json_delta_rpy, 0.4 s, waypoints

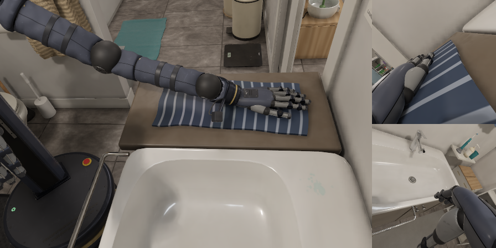R 552 100 1093, 0 0 -100, 100 0 0, 96, tips 15 -12 123, 21 106 124, 4 106 125, -13 107 122, -28 104 102. L 652 681 787, 34 33 -88, -62 -62 -48, 30, tips 55 -104 75, 26 -144 97, 4 -153 102, -18 -145 97, -40 -122 85. Camera 980 195 1434, -58 34 -74, 61 78 -12

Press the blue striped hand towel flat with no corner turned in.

{"right": {"position": {"x": 1.3, "y": 1.1, "z": -0.9}, "rotation": {"roll": -0.1, "pitch": 0.0, "yaw": 0.0}}, "left": {"position": {"x": -3.6, "y": -1.4, "z": 15.6}, "rotation": {"roll": 0.1, "pitch": 0.6, "yaw": 0.2}, "thumb": {"thumb_x": 0.0, "thumb_y": -1.0, "thumb_z": 0.0}, "index": {"index_x": 0.7, "index_y": 0.1, "index_z": -0.4}, "middle": {"middle_x": 0.1, "middle_y": -0.2, "middle_z": 0.6}, "ring": {"ring_x": -0.5, "ring_y": 0.1, "ring_z": 0.1}, "little": {"little_x": 0.1, "little_y": 0.7, "little_z": 0.8}}}
